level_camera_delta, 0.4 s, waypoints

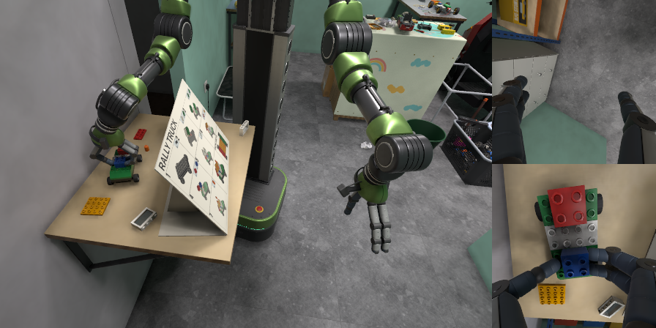R -386 607 624, 5 100 1, 99 -5 15, 33, tips 0 -26 129, 12 24 130, -12 24 130. L 315 556 372, 5 94 -34, -13 34 93, 126, tips 0 75 145, 12 -74 147, -12 -74 147. Base. Camera 662, 3 69 73, 100 -4 0

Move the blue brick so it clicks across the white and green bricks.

R500500500499500499504t500498500i500502500m500502500 L500500500501500500500 B500500500
